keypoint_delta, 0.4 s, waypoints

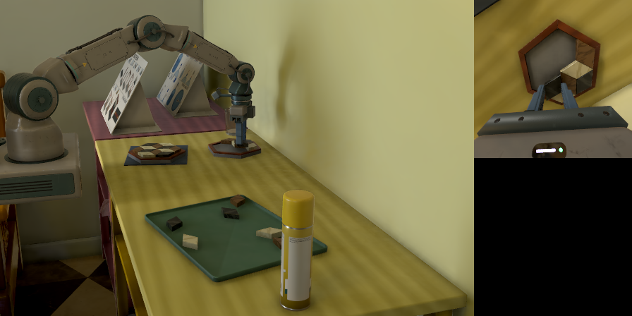R 15 542 1954, 0 100 1, 27 -1 96, 32. Base. Camera 592, 0 30 95, 100 0 0

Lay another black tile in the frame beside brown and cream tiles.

R500508501509500530492501468
